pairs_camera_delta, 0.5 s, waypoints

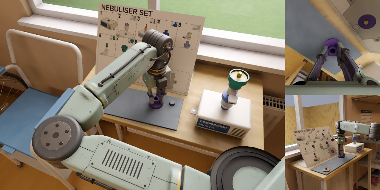R 51 11 779, 4 64 76, 91 -34 24, 23. Camera 647, -4 -64 -77

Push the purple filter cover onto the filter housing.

position x=+79 y=-67 z=-120 rotation rx=+0.1 ry=+0.0 rz=+0.0 grip=-23
